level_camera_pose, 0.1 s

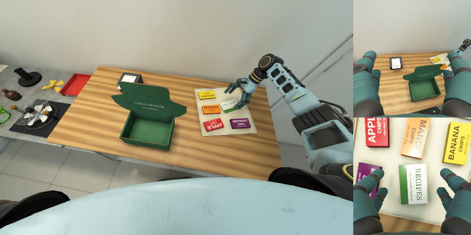R 310 560 435, -38 92 -11, -28 0 96, 90, tips 19 -53 131, 19 53 131, -19 53 131, -19 -53 131. L -348 85 217, 40 39 83, 92 -13 -38, 112, tips 19 66 131, 19 -66 131, -19 -66 131, -19 66 131. Base. Head -5 60. Camera 647, 0 87 49, 100 0 0
R577640359462592489472500596090t500500500i500500500m500500500r500500500 L413521304540539583592487462112t500500500i500500500m500500500r500500500 B500500500 E500500

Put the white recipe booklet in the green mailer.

R578647360465593487468500595091i500501500
